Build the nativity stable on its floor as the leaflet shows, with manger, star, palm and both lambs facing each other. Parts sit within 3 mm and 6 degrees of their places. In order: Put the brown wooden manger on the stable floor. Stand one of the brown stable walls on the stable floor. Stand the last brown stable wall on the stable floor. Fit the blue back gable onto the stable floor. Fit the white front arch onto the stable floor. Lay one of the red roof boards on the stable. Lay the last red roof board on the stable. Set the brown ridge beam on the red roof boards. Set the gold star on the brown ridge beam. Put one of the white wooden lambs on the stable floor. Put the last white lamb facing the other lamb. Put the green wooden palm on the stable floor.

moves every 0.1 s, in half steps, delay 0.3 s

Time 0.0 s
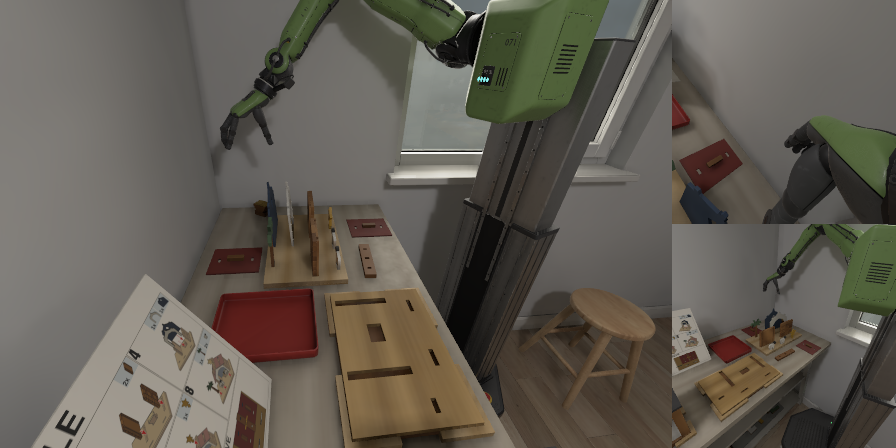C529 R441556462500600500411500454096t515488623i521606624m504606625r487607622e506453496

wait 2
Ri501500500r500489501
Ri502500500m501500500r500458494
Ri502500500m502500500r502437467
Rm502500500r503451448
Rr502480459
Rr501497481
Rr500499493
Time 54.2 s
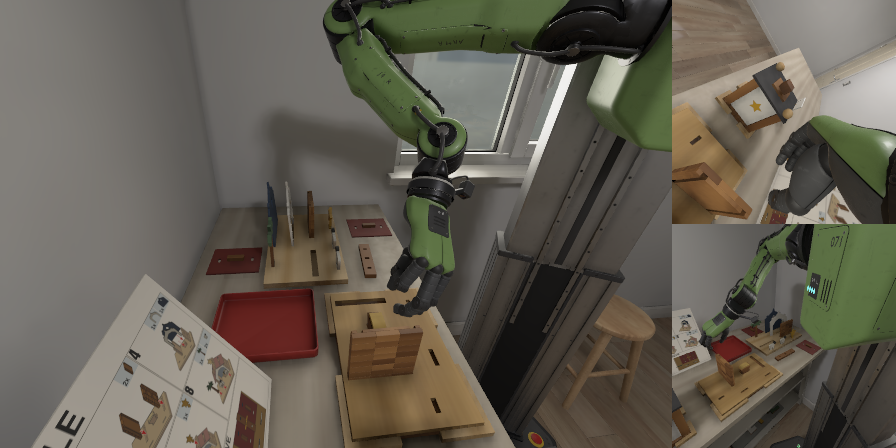C529 R526573332457590496515503401032t515523624i524571626m507570625r490541566e508489410

B500500482
B500500465
B500500450
B500500440
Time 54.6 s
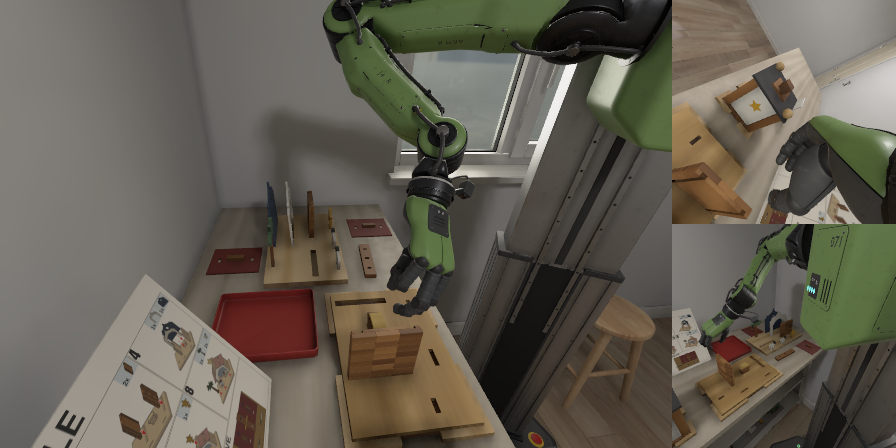C529 R526573333457590497514503401032t515523624i524571626m507570625r490541566e508489413

R500500503 B500500433
R502500501 B500500430
B500500432
B500500439
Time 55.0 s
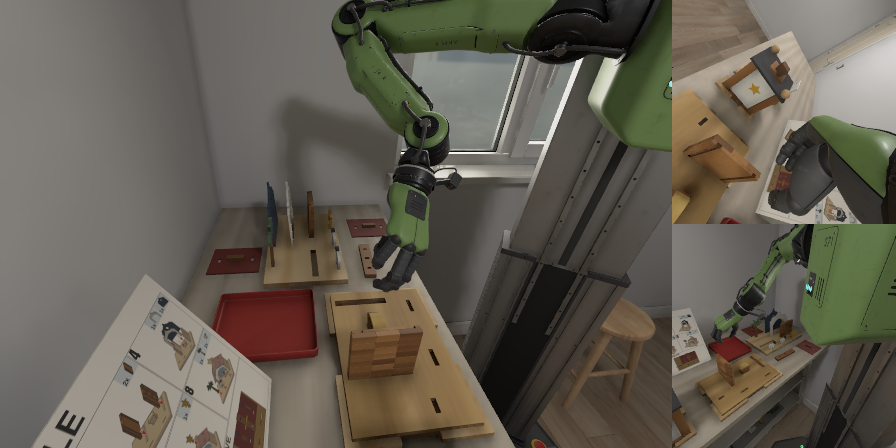C529 R519573350457590503499503400032t515523624i524571626m507570625r490541566e515490434

B500500450
B500500463
B500500479
hold
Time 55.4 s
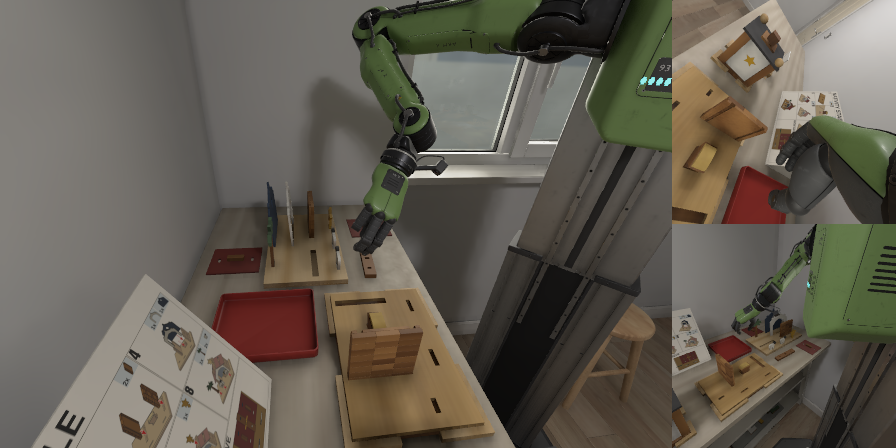C529 R516574373459590511479503402032t515523624i524571626m507570625r490541566e527490455

R500498497
hold
hold
hold
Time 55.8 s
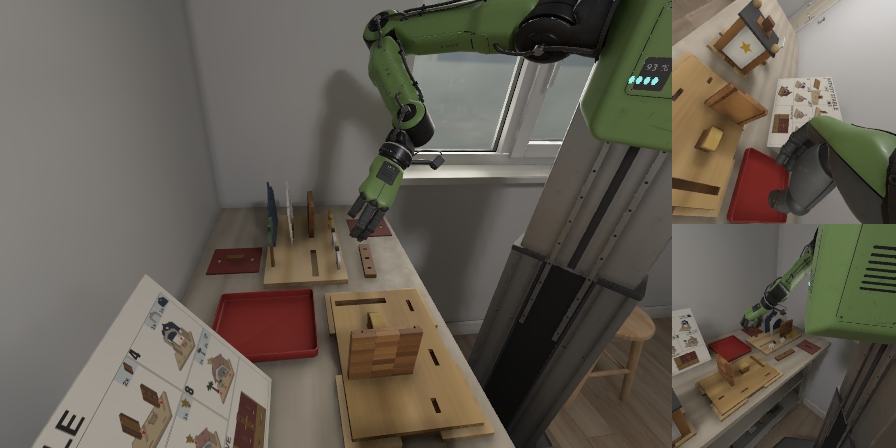C529 R515573380459590514474503403032t515523624i524571626m507570625r490541566e530490459

R480518525503514500500
R458536551507528501500
R450540565510534500500
R452538569510534500500
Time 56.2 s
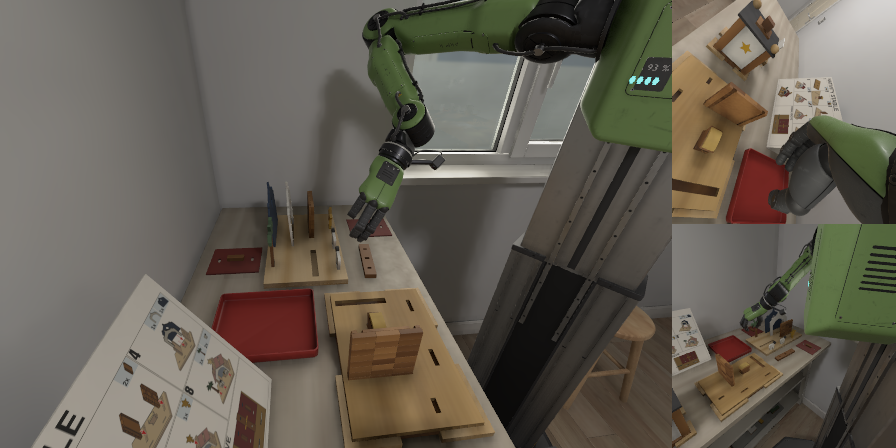C529 R515574380460590514473503404032t515523624i524571626m507570625r490541566e530490459

R455536572509534502500
R458534574509536505500
R461530577509534505500
R463528581509534505500
